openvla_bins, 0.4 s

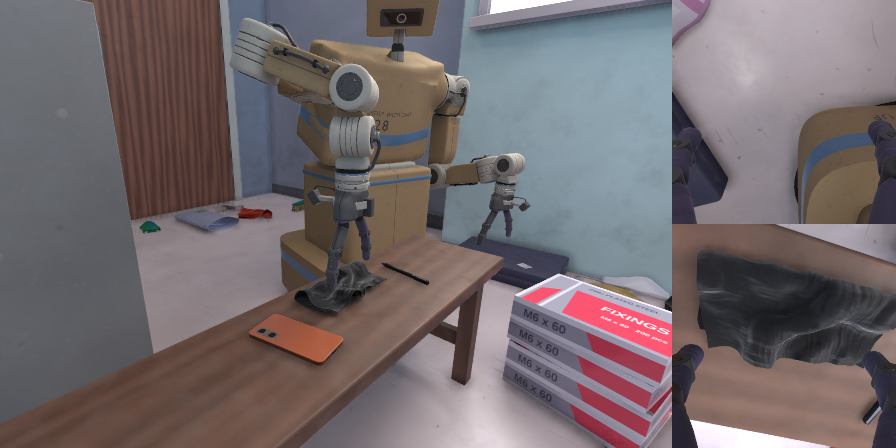R 27 78 656, 0 95 30, 49 -26 83, 126, tips 0 -72 146, 0 71 147. L 517 41 1146, -4 94 34, -85 15 -51, 126, tips 0 75 146, 0 -74 147. Camera 646, 1 -96 -29

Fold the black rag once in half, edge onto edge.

131 152 132 127 120 124 254 128 128 128 128 128 128 128 128 128 128 128 128 255 128 128 128 128 128 128
